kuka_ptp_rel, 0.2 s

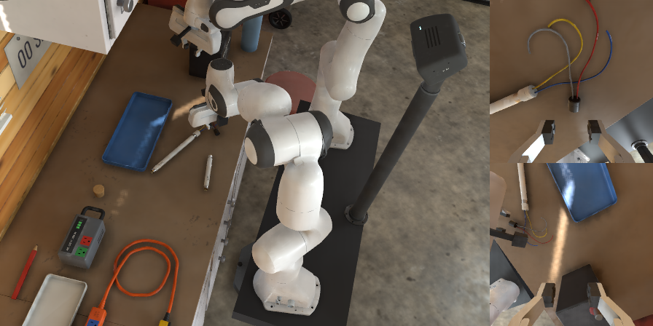R joints 20 -9 -5 123 10 59 -58, 565 -200 226, 8 19 -98, 93 -37 0, 38. L joints 35 8 14 127 -3 46 -176, 415 -51 59, 0 0 -100, -73 -69 0, 38. Camera 134 1046 1395, 8 -58 -81, -95 -28 11

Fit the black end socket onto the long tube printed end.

R: PTP_REL {A1 -0.02, A2 0.01, A3 -0.03, A4 0.00, A5 0.02, A6 -0.01, A7 -0.05}
L: PTP_REL {A1 0.10, A2 0.25, A3 0.11, A4 0.04, A5 -0.49, A6 -0.37, A7 -0.58}
